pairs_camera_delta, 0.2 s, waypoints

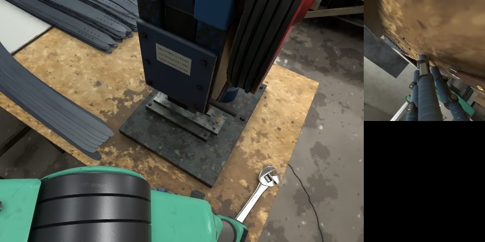R -94 262 811, -79 -22 58, 32 66 68, 28. Camera 858, 4 -51 -86

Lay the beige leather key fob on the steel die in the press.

position x=+0 y=-10 z=-16 rotation rx=-0.5 ry=+0.0 rz=+0.0 grip=-6
